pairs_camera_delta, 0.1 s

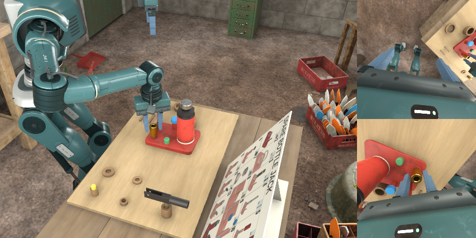R -85 26 1199, 0 79 61, -96 16 -22, 34. L -104 -357 1348, 0 79 61, 17 60 -78, 110. Base. Camera 828, 0 -79 -61

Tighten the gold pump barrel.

R: rotation rx=+0.0 ry=-21.4 rz=-16.5 | L: position x=+0 y=+0 z=+0 | base forward=+0 left=+0 turn_left=+0.0
